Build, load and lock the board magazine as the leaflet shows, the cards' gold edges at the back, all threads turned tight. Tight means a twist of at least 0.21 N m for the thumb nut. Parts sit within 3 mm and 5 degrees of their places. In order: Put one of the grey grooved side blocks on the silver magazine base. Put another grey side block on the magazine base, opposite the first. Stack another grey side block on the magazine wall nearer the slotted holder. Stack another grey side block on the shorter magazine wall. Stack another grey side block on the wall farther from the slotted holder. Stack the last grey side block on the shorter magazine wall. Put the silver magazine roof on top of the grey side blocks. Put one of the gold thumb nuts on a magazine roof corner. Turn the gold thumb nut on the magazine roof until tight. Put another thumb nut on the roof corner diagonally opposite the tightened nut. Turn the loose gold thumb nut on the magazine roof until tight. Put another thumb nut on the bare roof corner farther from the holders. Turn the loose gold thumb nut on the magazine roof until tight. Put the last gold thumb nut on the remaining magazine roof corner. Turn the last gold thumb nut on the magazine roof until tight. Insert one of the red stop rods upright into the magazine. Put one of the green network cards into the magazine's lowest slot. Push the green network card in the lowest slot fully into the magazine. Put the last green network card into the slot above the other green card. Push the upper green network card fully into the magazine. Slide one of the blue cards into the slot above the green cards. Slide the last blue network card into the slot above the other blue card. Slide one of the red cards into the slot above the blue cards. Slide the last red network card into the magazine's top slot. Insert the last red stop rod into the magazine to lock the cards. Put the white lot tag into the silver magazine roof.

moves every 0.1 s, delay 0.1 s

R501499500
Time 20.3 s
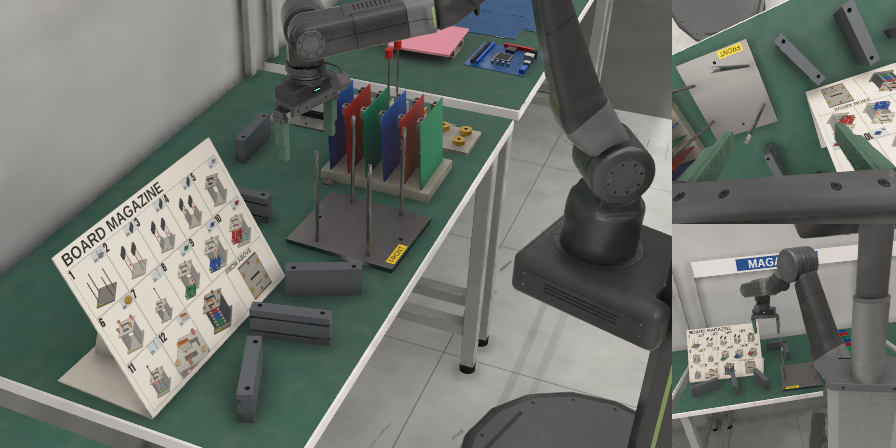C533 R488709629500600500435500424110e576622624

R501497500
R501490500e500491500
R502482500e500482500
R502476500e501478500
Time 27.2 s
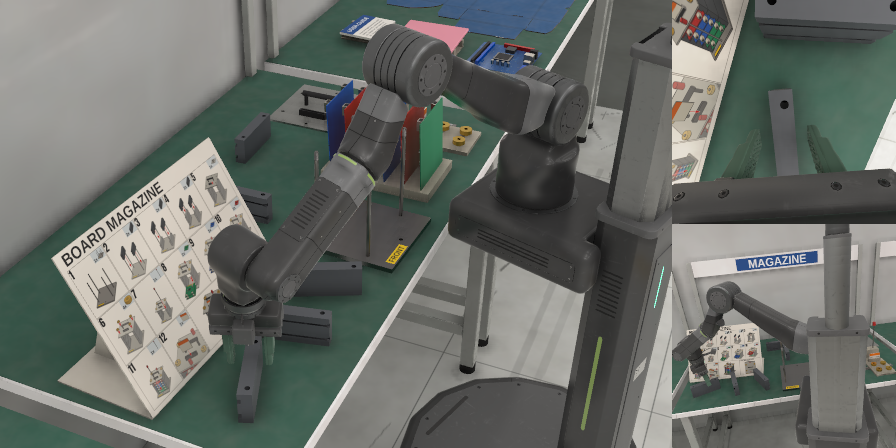C533 R466763547501599516600500495051e527646576

hold
R500499501500499500460
R500499500500499500460
R501500501500500500460
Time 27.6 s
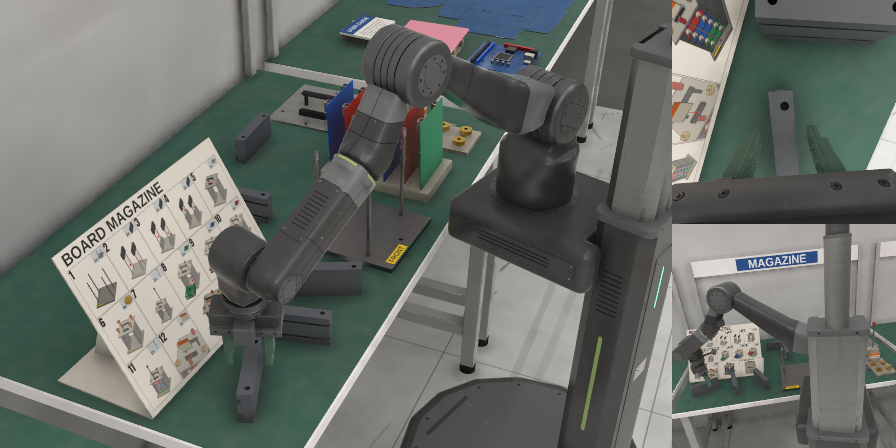C533 R466763547500599516600500496051e527646576

R501500501500500500460
R501499501500500500477
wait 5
R500490501
R501478502500501500500
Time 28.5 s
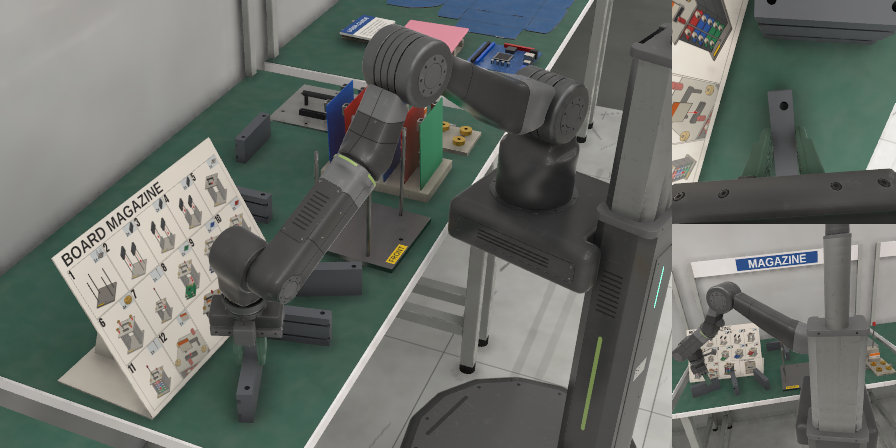C533 R466763547500599516600500496023e527646576

R504466509499506501500
R509458519499513501500
R514456531499521500500
R518459540499527500500
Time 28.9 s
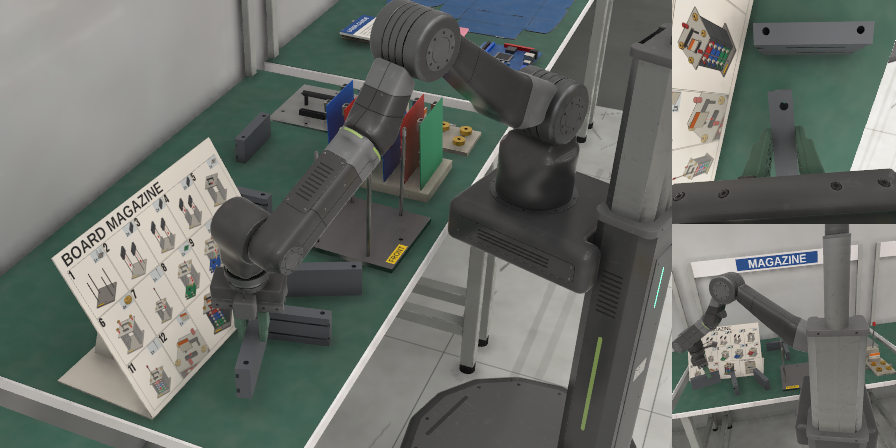C533 R468750551501599515599501486023e531635581

R520463546498531501500
R522466549499534501500
R523469551499535500500
R523471551499535499500
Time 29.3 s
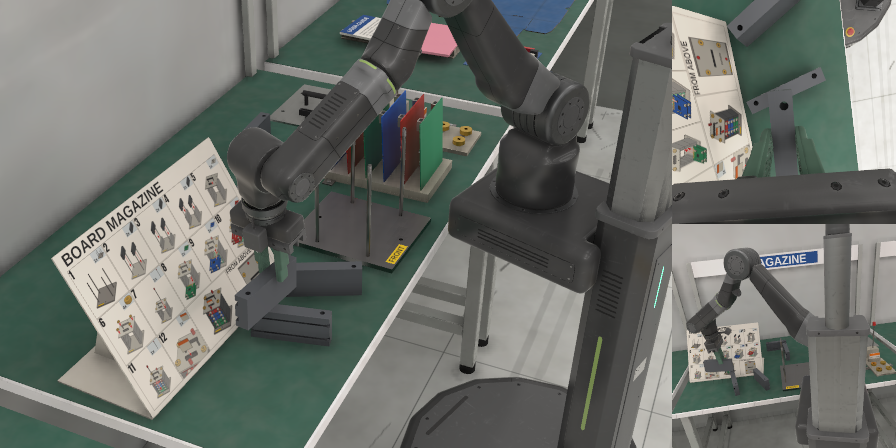C533 R477733571506599511582501443023e538617597

R524472552499535499500
R524473553500535500500
R524474553500536499500
R525476553500536499500
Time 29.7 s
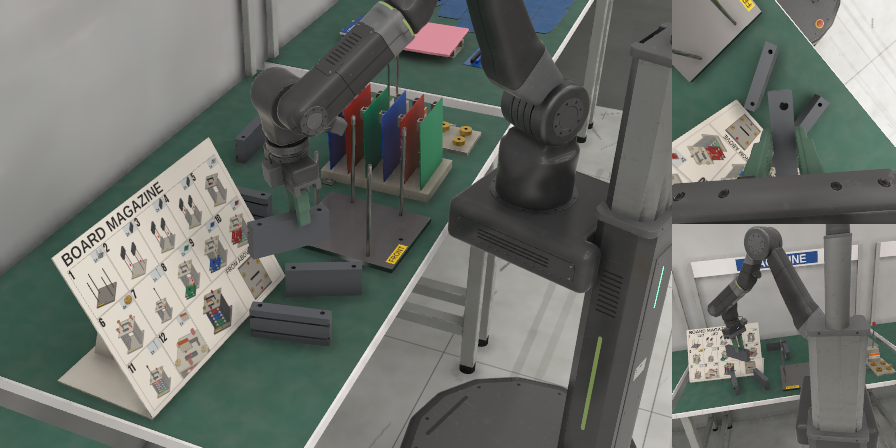C533 R487721594511599505541500409023e548603614

R525477554500536499500
R524478554500535498500
R522481549500532498500
R520485543500527498500
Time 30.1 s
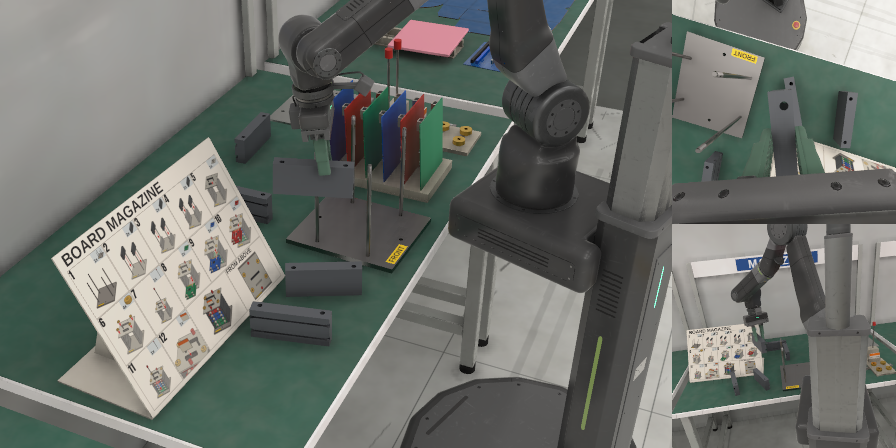C533 R498711617513599497487499401023e561594630

R515489532500520499500
R510493521501513499500
R505497510
hold
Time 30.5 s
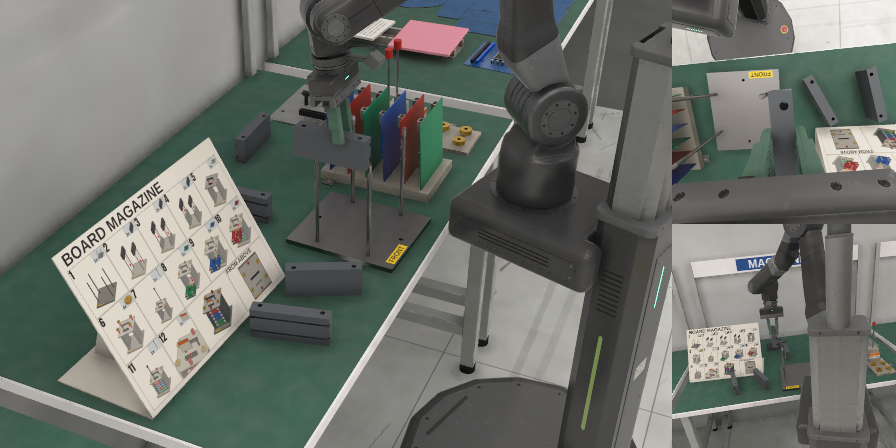C533 R504706631514599493456500410023e569591637

R500500501500500500500
hold
R501499501
hold
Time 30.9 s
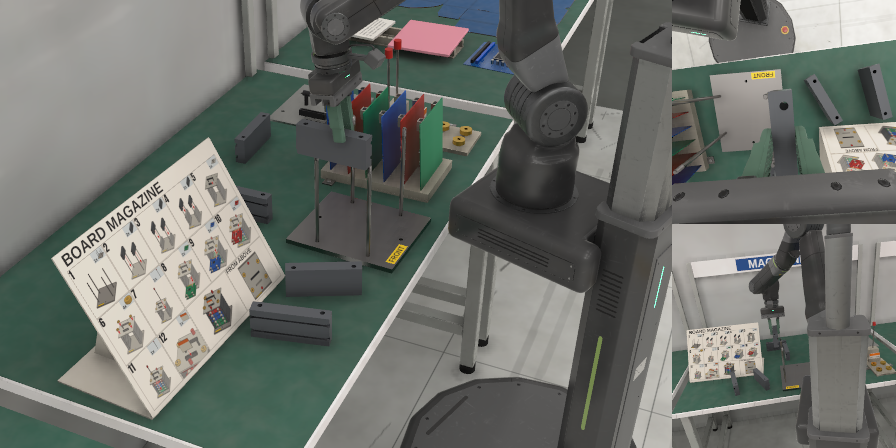C533 R504707632514599493455500410023e569591637

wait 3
R506500507
R511502513
R512503514
R509504511
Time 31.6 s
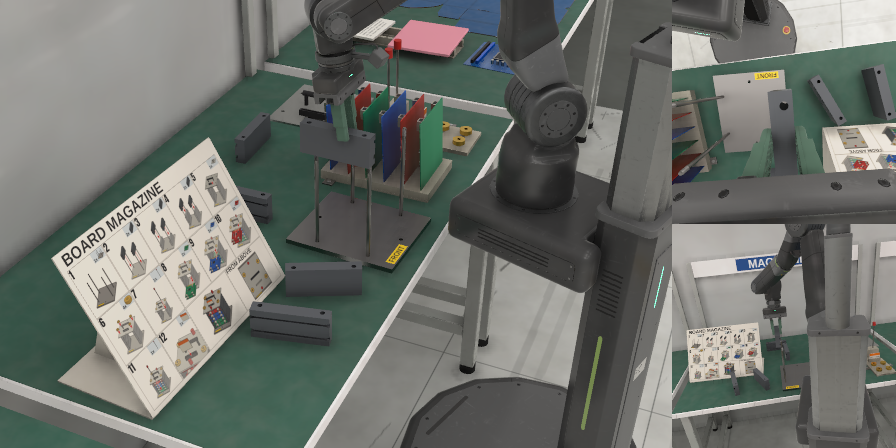C533 R507707635514599493456500410023e570591638

R505506506
R502507502
hold
R500501500
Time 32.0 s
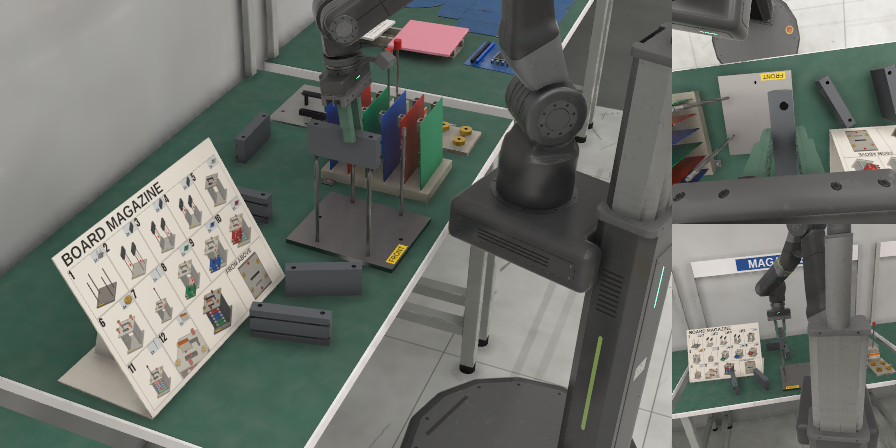C533 R509710638514599493456500410023e570591639

hold
hold
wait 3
R502499500
hold
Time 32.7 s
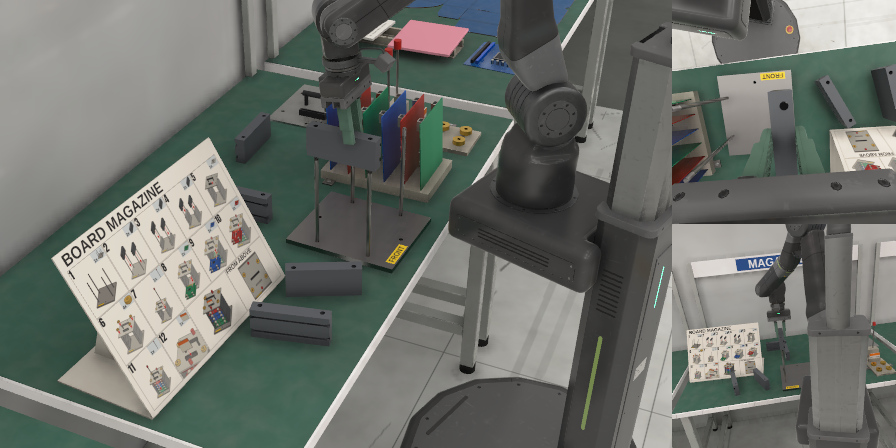C533 R509711638514599493455500410023e570591639

hold
hold
R500501503497501499500
R499504504494501498500
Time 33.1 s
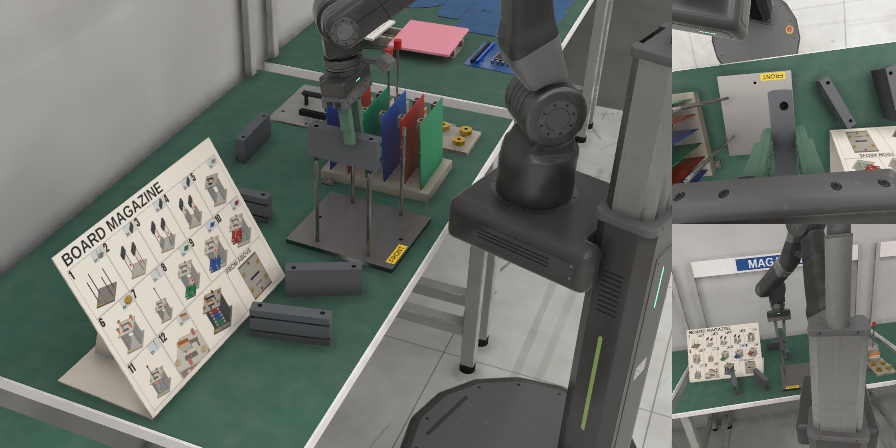C533 R509711638514599493455500410023e570591639

R499506504
R500507502
R501507501
R501507501
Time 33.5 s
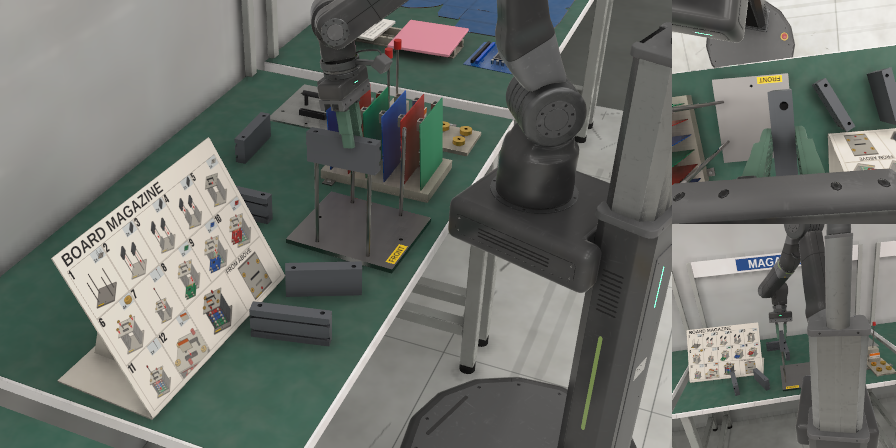C533 R509714638516598487455496411023e566592639

R501510500502500501500
R502514499504500502500
hold
R501500500
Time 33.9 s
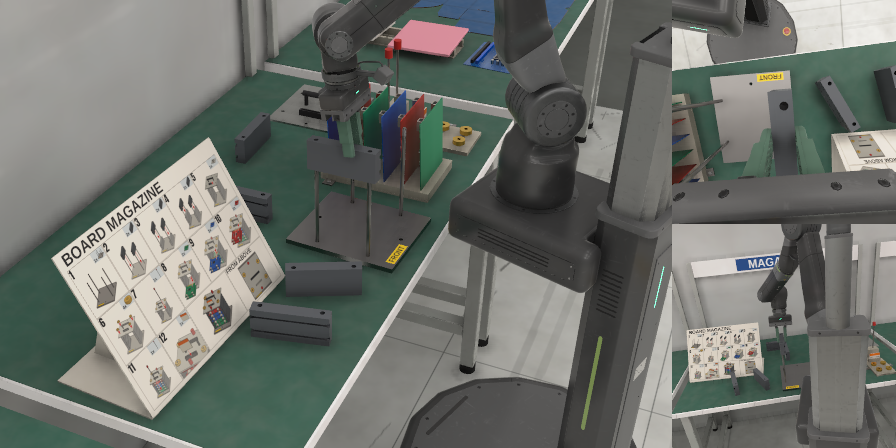C533 R509718638515598491455498411023e564592638

hold
R501499500
R501499500501500500500
hold
hold
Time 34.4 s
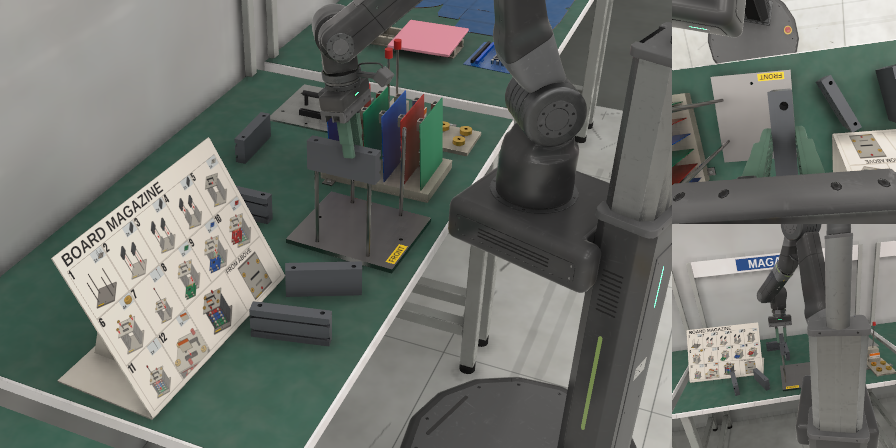C533 R509718638515599492455499411023e564592638

R501508500
R501518500501500501500
R501529500502500501500
R501536500
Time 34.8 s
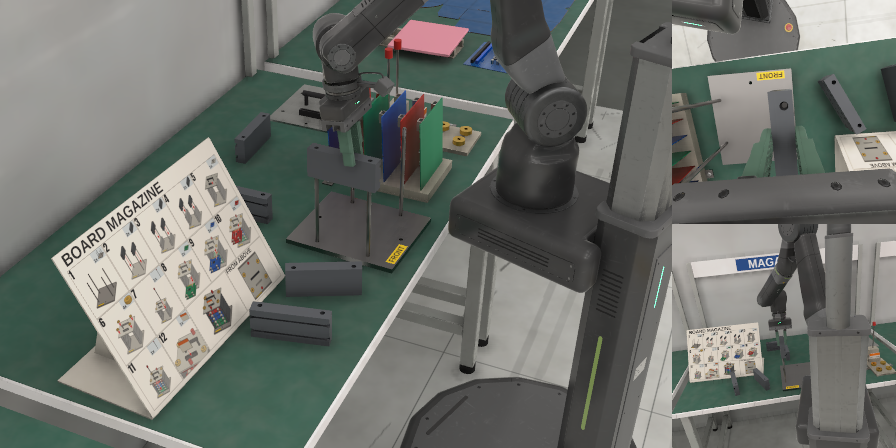C533 R509724638514599493455500411023e561593637

R501542500
R500545500
R501545500
R501542501
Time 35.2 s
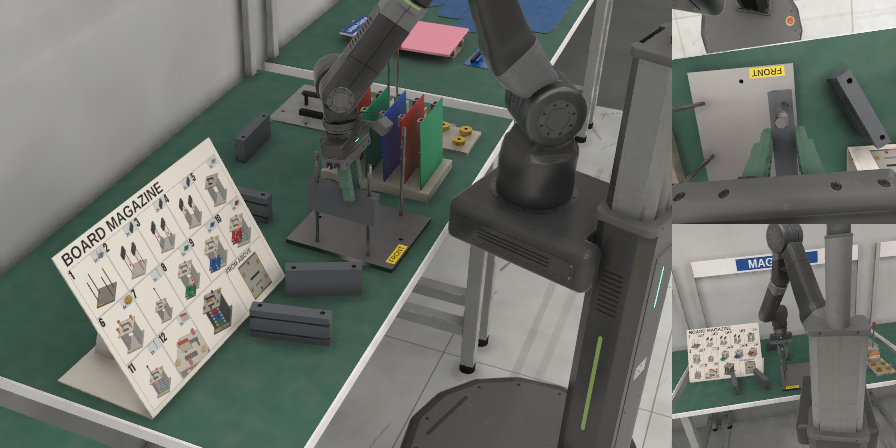C533 R509743638514599493455500411023e544601634

R501535501
R501527500
R501518500
R501511501500500500527
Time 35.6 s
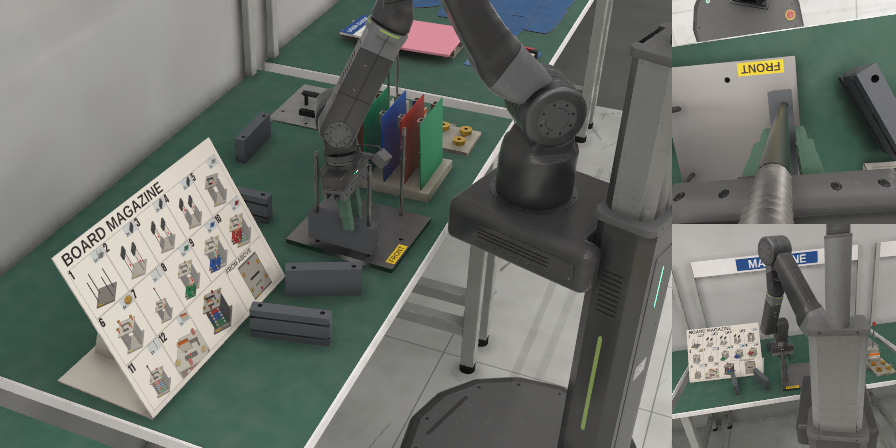C533 R509758638514599493455500411023e529611631

R501505501
hold
hold
hold
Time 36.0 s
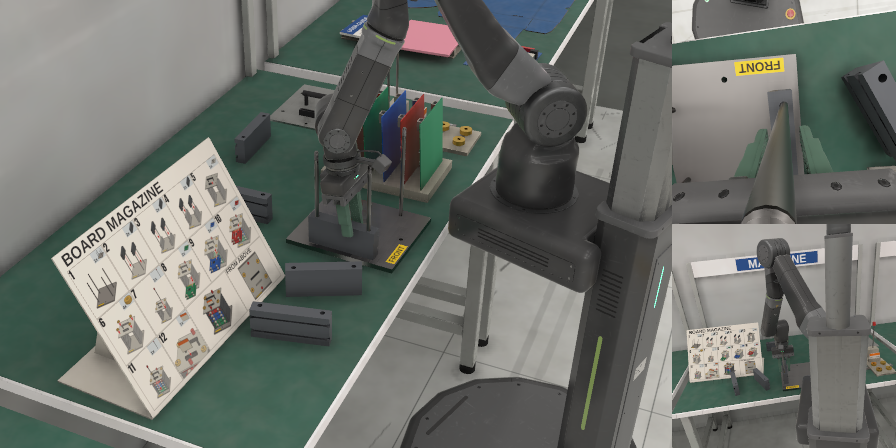C533 R509760638514599493455500411045e526613630

hold
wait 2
R501490500
R501479500
R501466500
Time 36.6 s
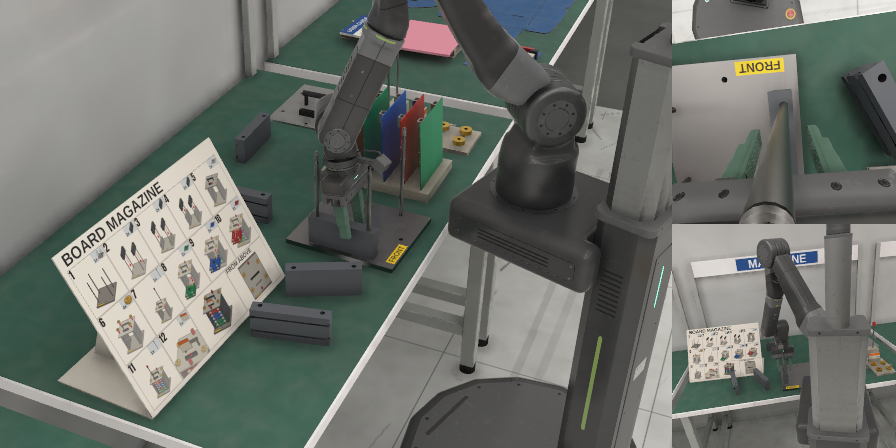C533 R509759638514599493455500411050e527612630

R501456500
R500448501
R498444502
R491446505
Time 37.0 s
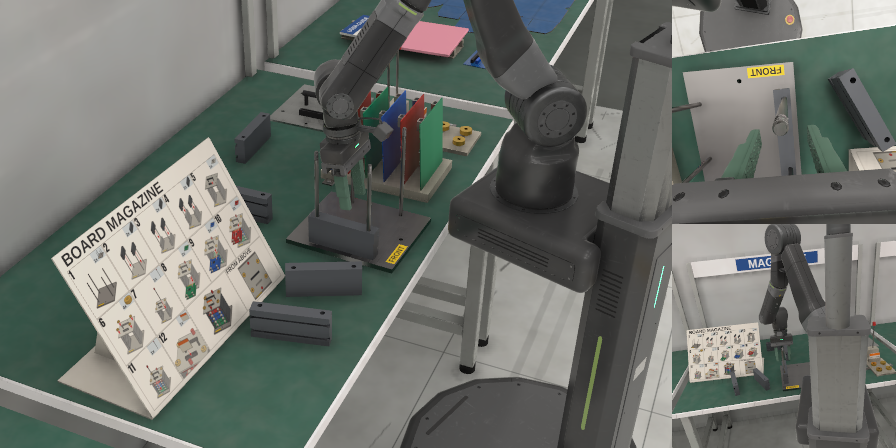C533 R509740638514599493455500411050e544601634

R482452509500499500500
R471463514
R463474518499498500500
R459489521
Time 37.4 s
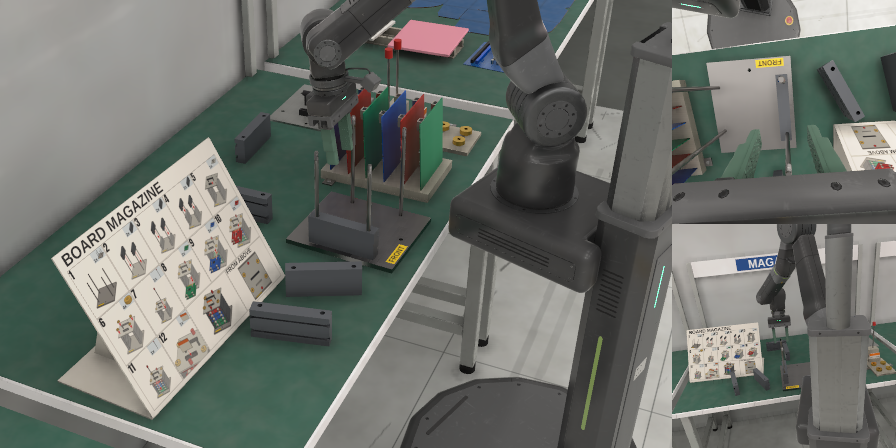C533 R501719641513599493456500410050e557595638

R458504524500499500500
R458518527500498500500
R460529528
R463537528
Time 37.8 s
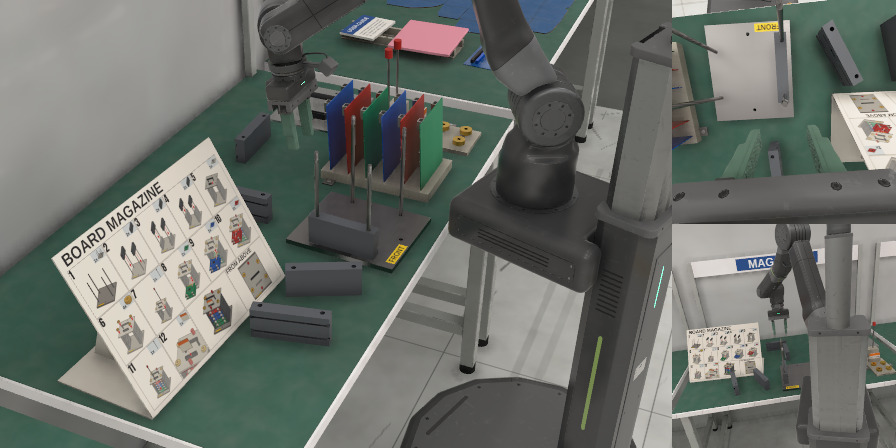C533 R482720652514599493458499409050e543601642

R466542528501499501500
R469544527
R471544526500499501500
R474541523
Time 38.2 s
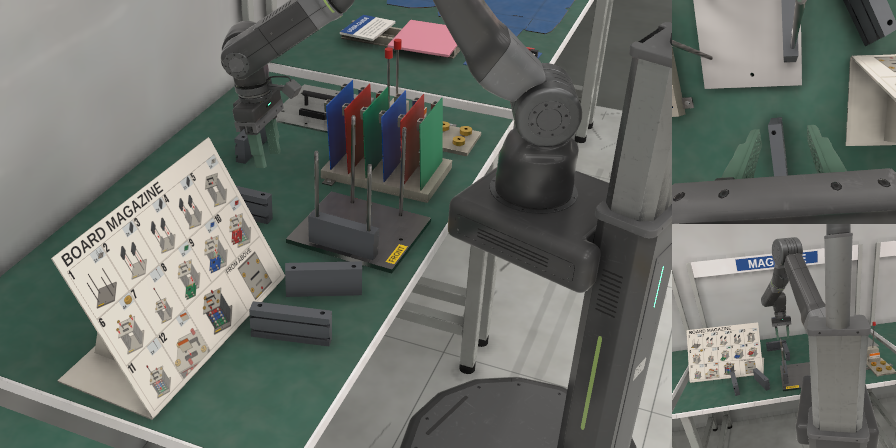C533 R466738664514599493460500409050e522616648

R478536520
R485526514501499501500
R491517509
R496508504
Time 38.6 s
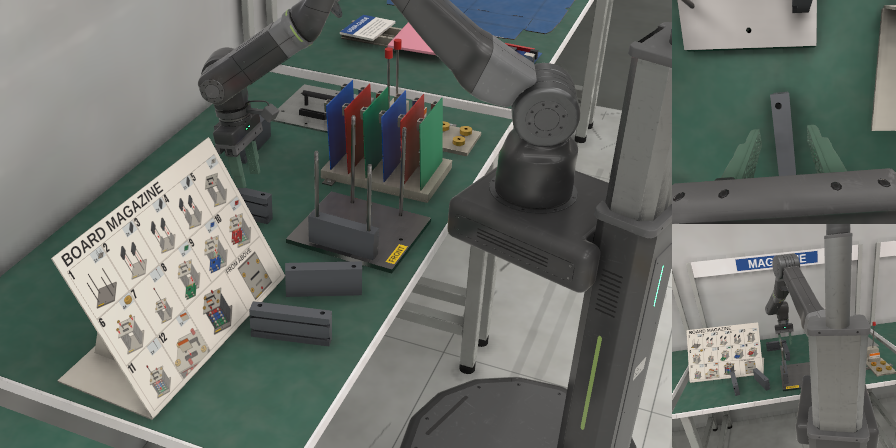C533 R456754673515599493461500408050e510630653

R500502501
hold
hold
hold
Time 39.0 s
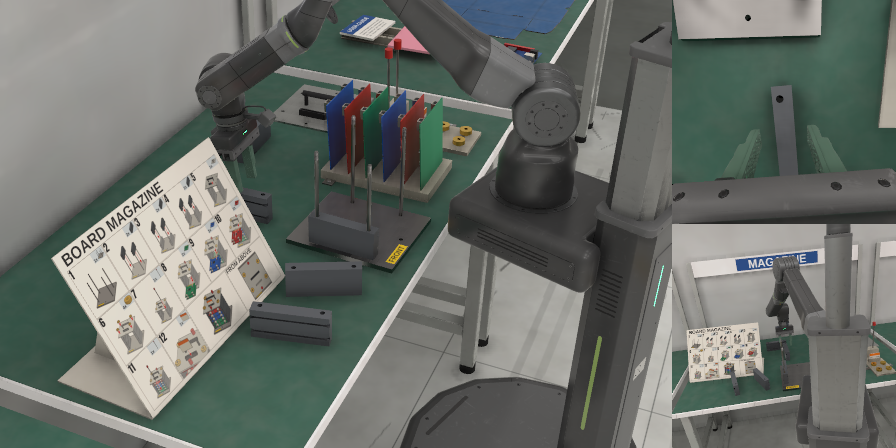C533 R455756674514599494461500408050e508632654

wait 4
R502498500
hold
hold
hold
R502507499
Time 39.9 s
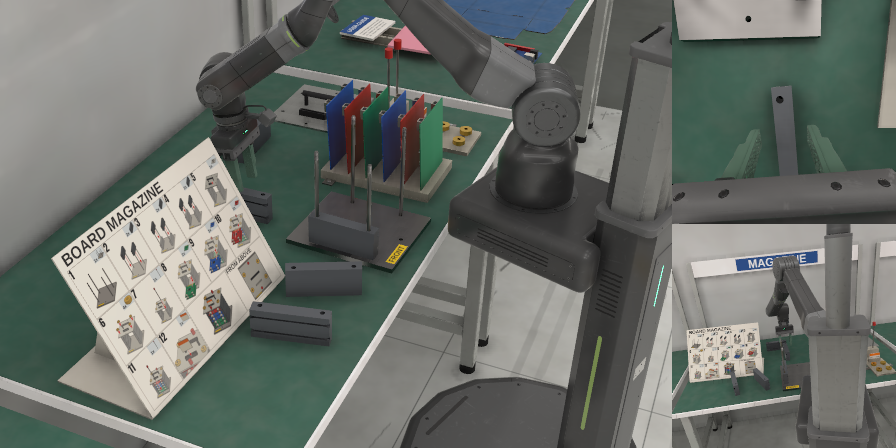C533 R455756673514599494461500408050e508632653

R502515498
R502517498
R503514499
R503508500
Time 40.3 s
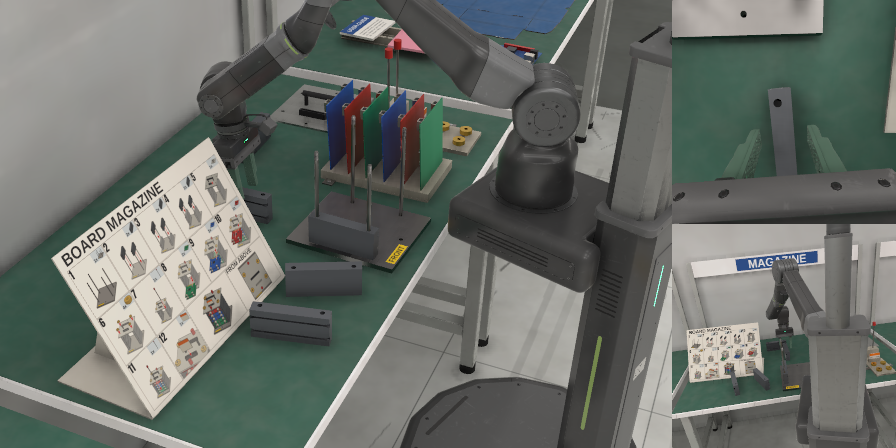C533 R455761673514599494461500408050e506635653

hold
hold
R501499500500500500460
R501499500500500500460
R501499500500500500460
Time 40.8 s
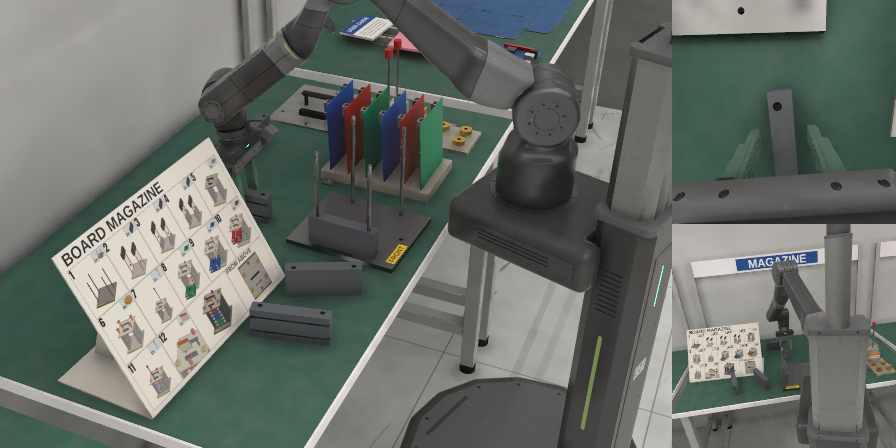C533 R456763673514599494461500408050e505636653

hold
hold
R502499500500500500471
hold
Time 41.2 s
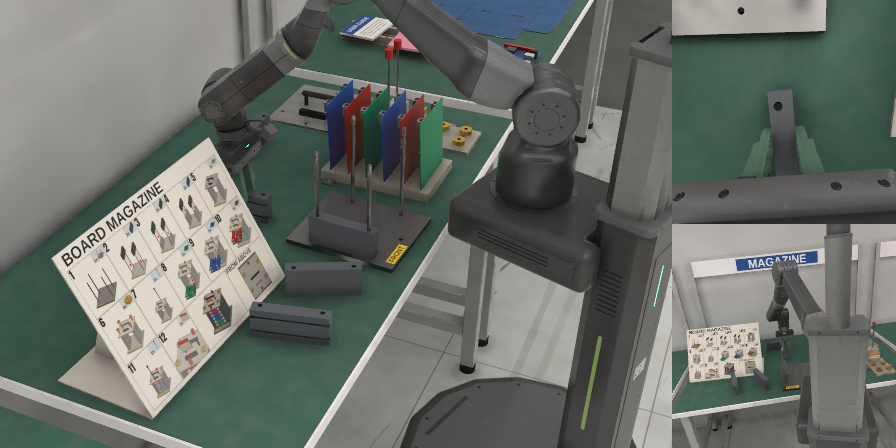C533 R456763673514599494461500408023e505636653

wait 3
R501499500
hold
hold
R501491500
R502484500
R509479498
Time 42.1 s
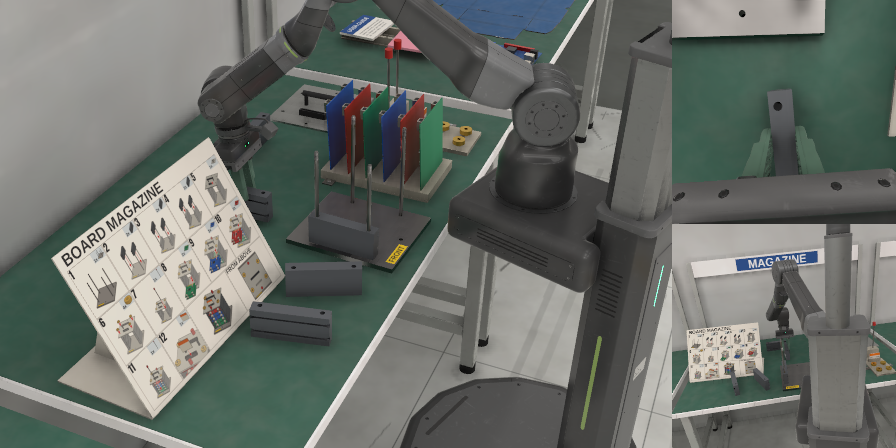C533 R456761673514599494461500408023e506635653

R518476496500501500500
R527468493
R535463490500501500500
R541459489500501500500
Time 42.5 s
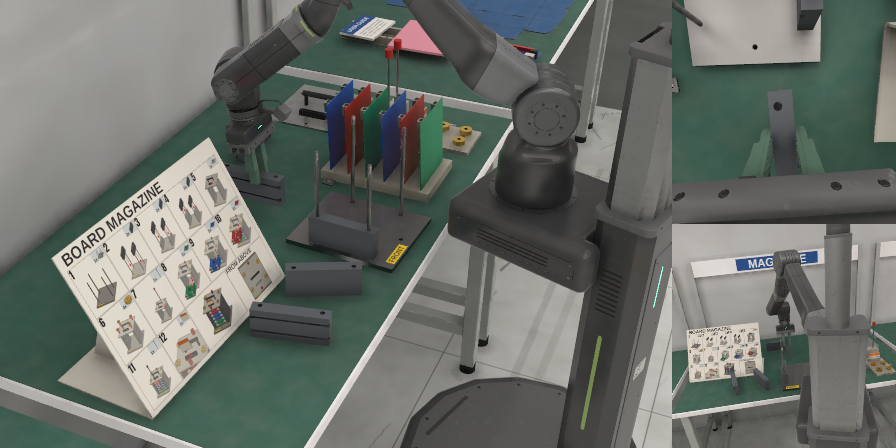C533 R465749670514599494460500408023e514625652

R544458490500501500500
R546459491500502500500
R547460493
R549462496
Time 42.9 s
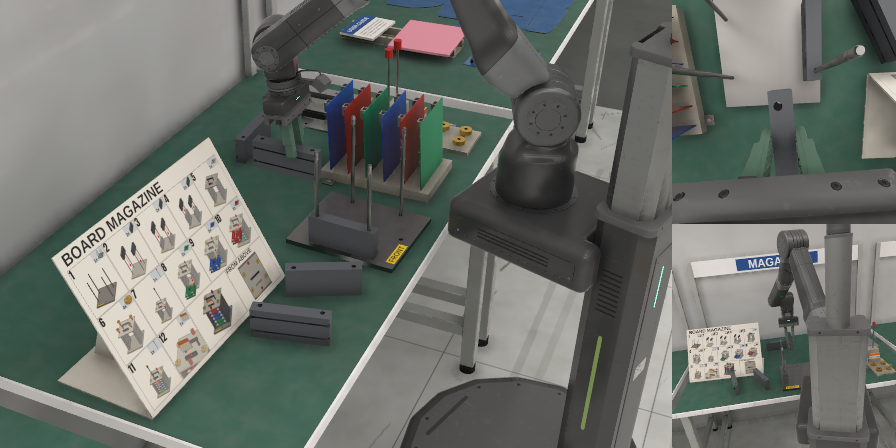C533 R484732666513599494458500409023e533608649

R550463499500501499500
R552465502500502499500
R552467503
R548471504499501500500
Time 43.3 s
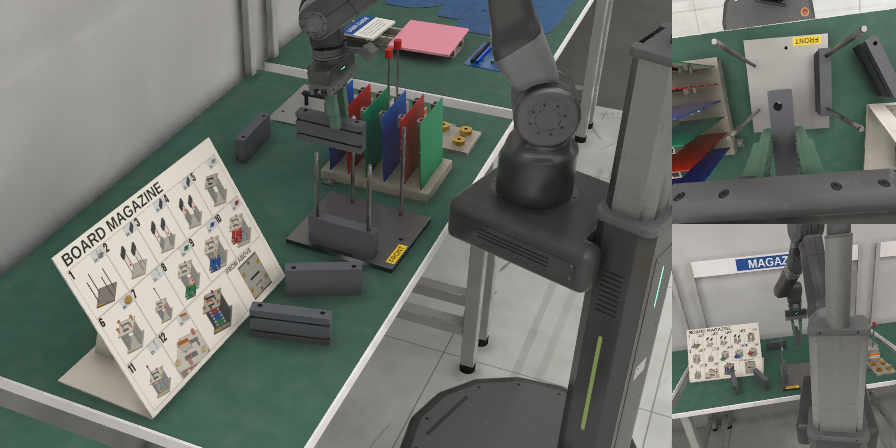C533 R506716666514599493456500410023e557595647

R541476505
R530483504500501499500
R520490503
R510496502
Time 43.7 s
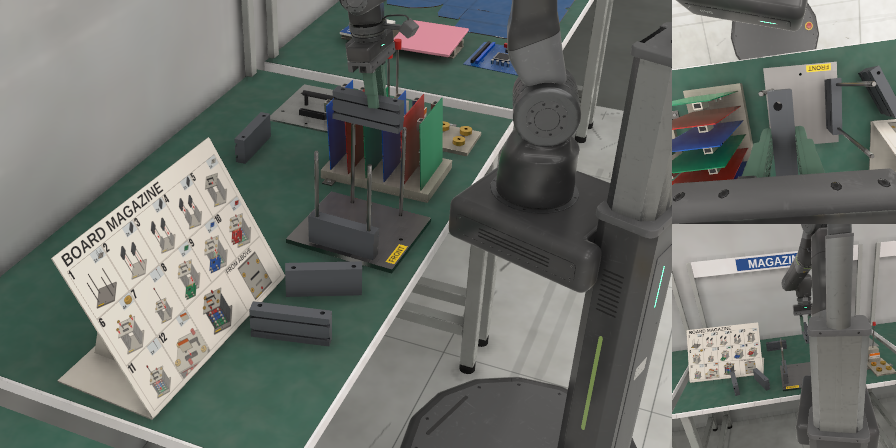C533 R522707668514599493455500411023e578589646

hold
hold
hold
hold
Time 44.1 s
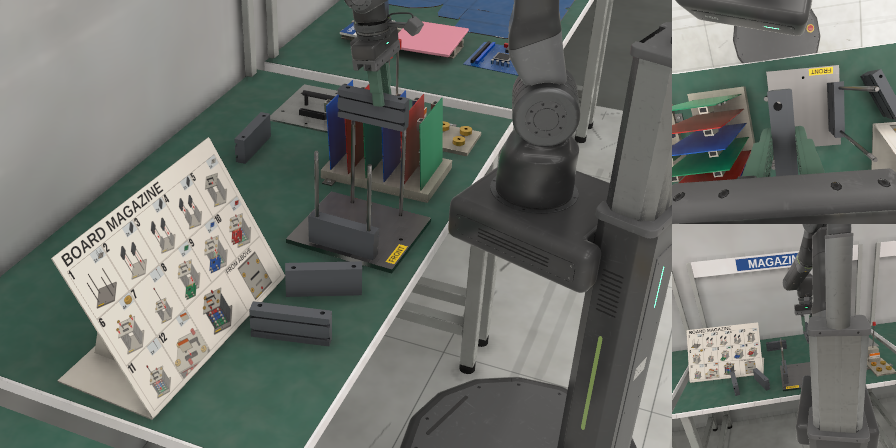C533 R523707668514599493455500411023e580589646

hold
hold
hold
R500499501
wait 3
R505501505
R508503510500500501500
R508505510
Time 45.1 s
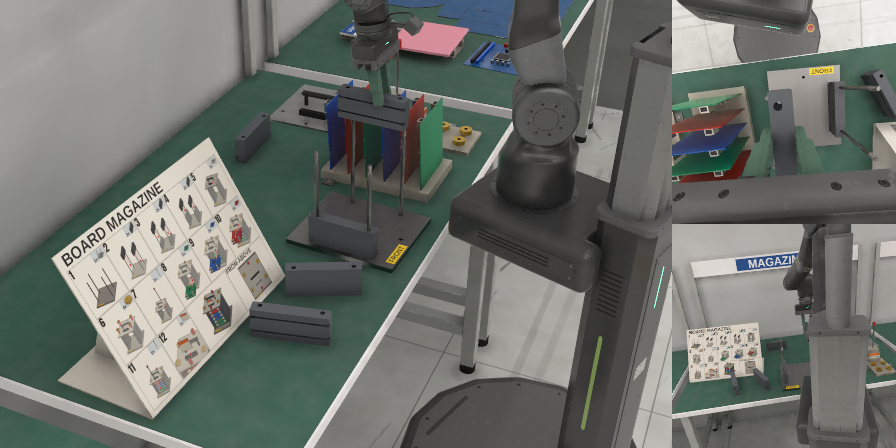C533 R524707669514599493455500411023e580589646

R506506507
R504506504501500500500
R502506501
R501504500
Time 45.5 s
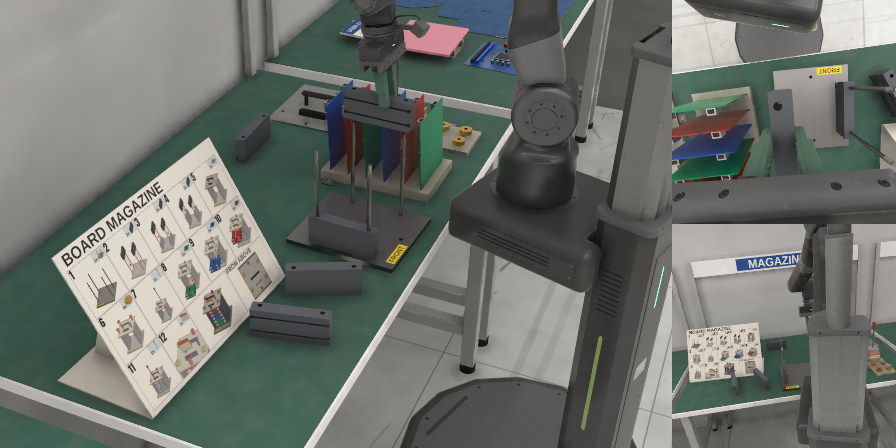C533 R526710672513599493455500411023e579589647

hold
hold
hold
R501502498503500501500
R501505496506500502500
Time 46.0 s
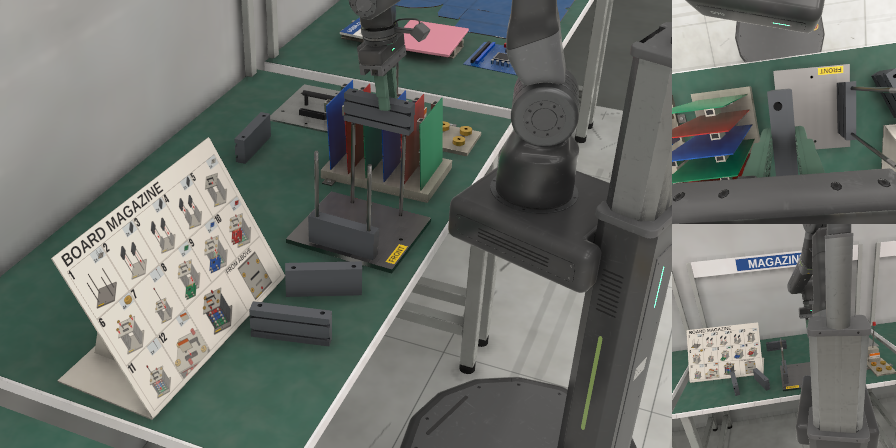C533 R526711672513599493455500411023e578589647

R502507497
R501507499501500501500
R501508499
R501508499
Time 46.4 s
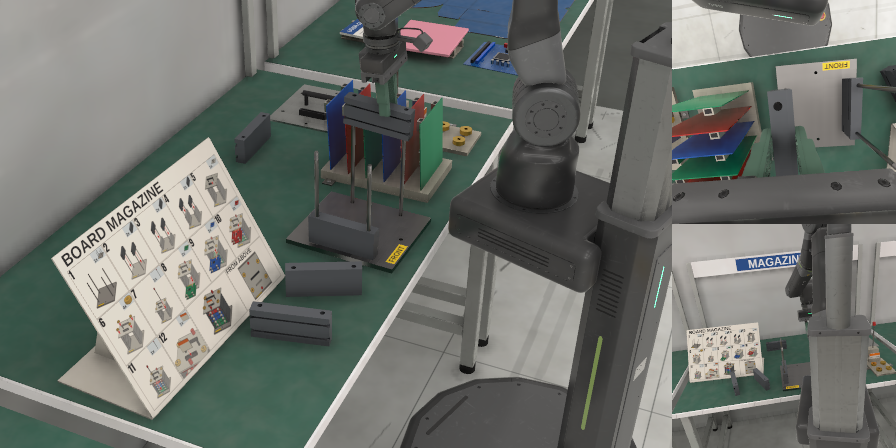C533 R526714671511599499455504411023e578589646

R501509500497500499500
R501510501496500499500
R501506501497500499500
hold
